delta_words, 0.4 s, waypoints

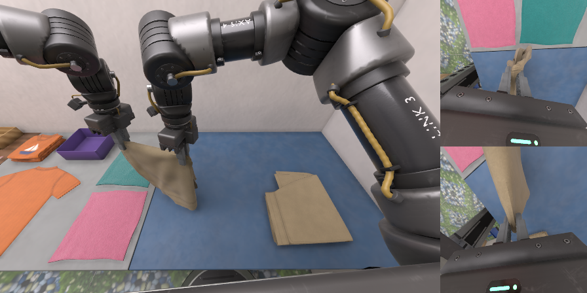R -107 338 278, -4 99 -11, 29 11 95, 12. L -312 338 340, -4 99 -11, 29 12 95, 12. Base. Camera 627, 0 72 70, 100 0 0

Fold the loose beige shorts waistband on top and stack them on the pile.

R left 27 up 6 near 57 tipnear 3 cw 3 tipleft 1 close 5 L left 23 up 6 near 45 tipnear 3 cw 3 tipleft 1 close 5
